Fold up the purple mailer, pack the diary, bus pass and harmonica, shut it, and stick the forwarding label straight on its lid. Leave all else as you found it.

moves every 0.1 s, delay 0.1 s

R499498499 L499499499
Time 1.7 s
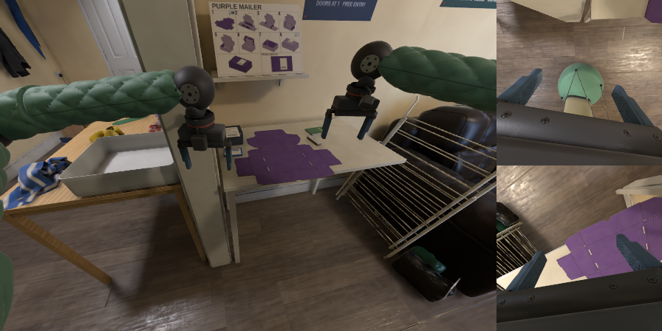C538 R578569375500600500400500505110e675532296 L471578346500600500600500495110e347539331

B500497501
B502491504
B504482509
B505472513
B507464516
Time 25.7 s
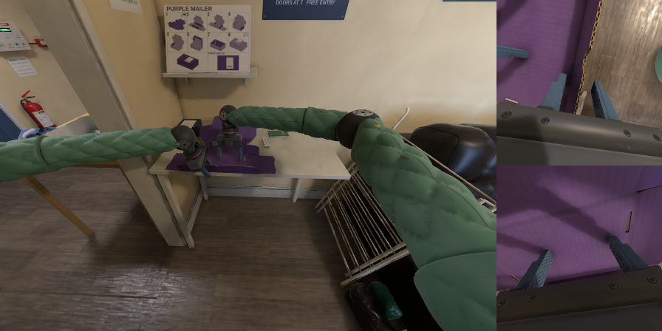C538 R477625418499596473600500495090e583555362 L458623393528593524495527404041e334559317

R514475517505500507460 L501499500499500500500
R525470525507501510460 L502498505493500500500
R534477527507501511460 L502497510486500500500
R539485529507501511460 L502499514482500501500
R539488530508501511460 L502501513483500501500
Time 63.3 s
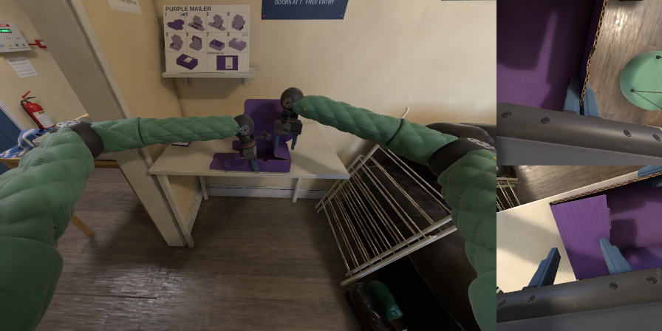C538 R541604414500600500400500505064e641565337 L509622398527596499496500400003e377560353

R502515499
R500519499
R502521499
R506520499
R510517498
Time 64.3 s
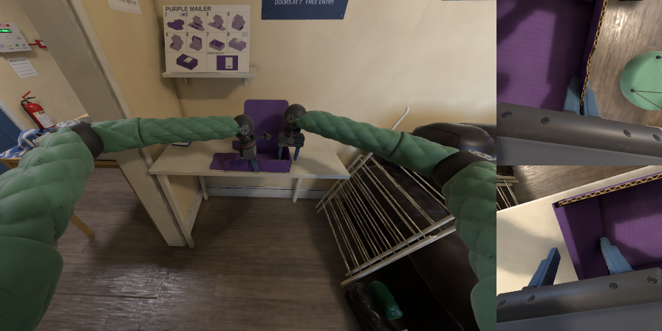C538 R547619413500600500400500505064e645572334 L509622398527596499496500400003e376560353

R500499499500500500460
R500499499500500500460
R500499499500500500460
R500499499500500500460
R501499500500500500461
hold
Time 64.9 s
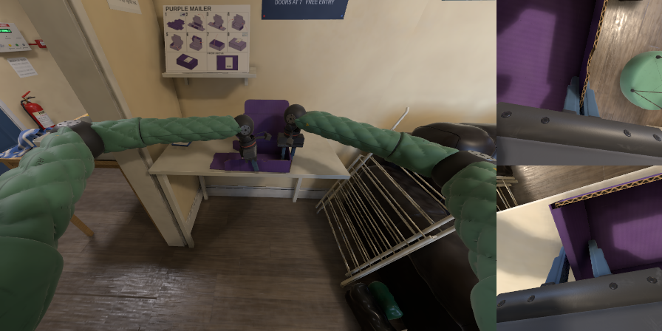C538 R546620413499600500400499505024e645572334 L510622398527596499495500400003e377560354

R502500500
R501501500
R500500500
R499498500
hold
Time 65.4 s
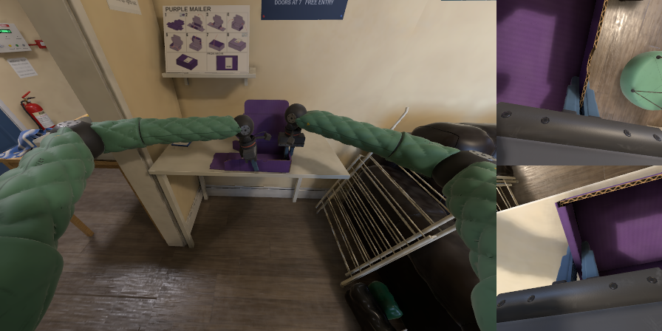C538 R547619413500600500400499505009e645572334 L509622398527596499495500400003e377560354

R498497500
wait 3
R498501499
R499504499
R499508499
R499511499
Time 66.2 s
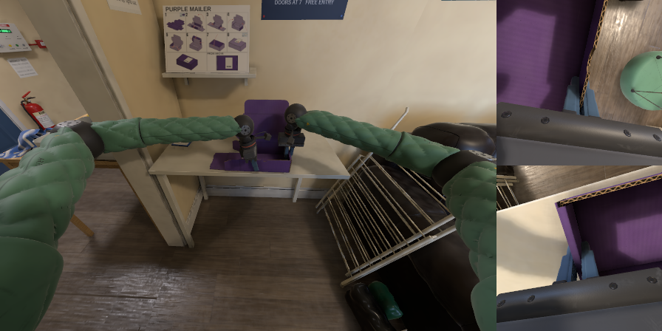C538 R547619413500600500400500505009e645572334 L509623398527596499495500400003e377560354

R499515499
R499518499
hold
hold
hold
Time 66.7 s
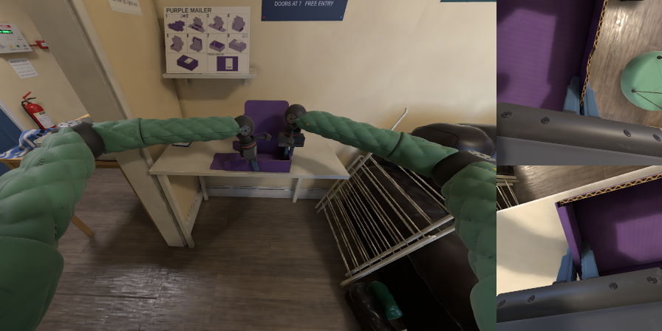C538 R547619414500600500400500505009e645572335 L510623399527596500495501400003e377560355

R499513499500501500522
R499505499
R499491499
R499473499
R500457499
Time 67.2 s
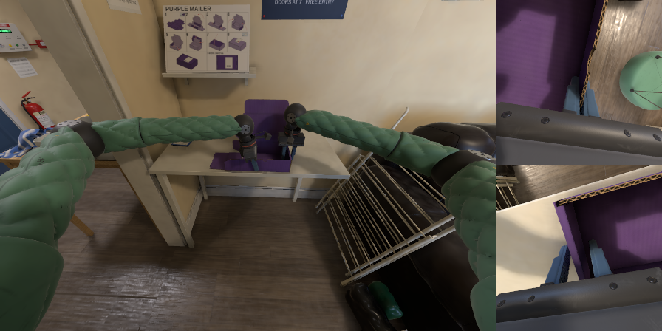C538 R547617413500600500400500505031e644572334 L509622398527596498495500400003e377560354

R501461498e496482505
R507477498
R514494498
R511505498
R504508499
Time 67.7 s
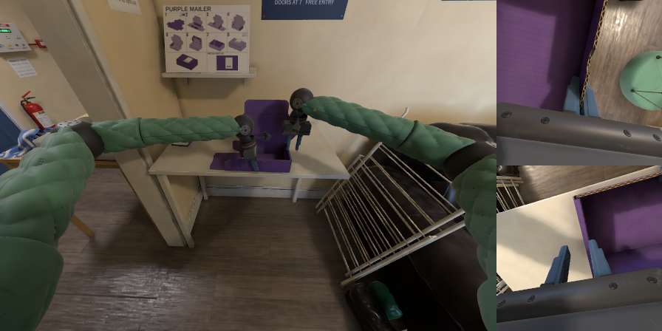C538 R551605413500600500400500506031e647565333 L509623398527596499495500400003e377560354

R499509499
R499510499
R499512499
R500516499
R500516499
